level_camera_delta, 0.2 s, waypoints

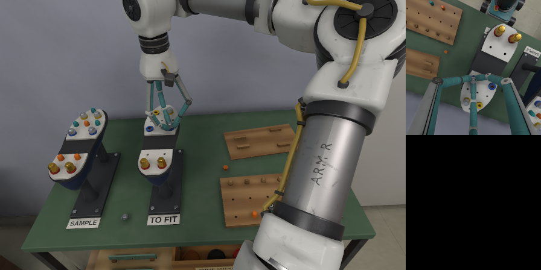R -112 411 502, 0 100 -1, -99 0 12, 11, tips 0 -11 199, 10 5 199, -11 7 199. Base. Camera 590, -4 67 74, 100 6 0

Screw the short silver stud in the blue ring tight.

R499499502500495500502t500500500i501501500m499501500 B500500500
